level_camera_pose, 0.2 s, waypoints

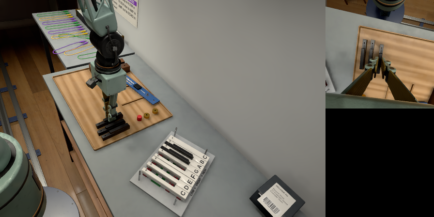R -134 682 650, 0 100 0, -63 0 78, 12. Base. Camera 732, 9 69 72, 99 -13 0
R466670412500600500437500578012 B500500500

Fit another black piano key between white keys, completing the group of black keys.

R467666412500600500437500578008
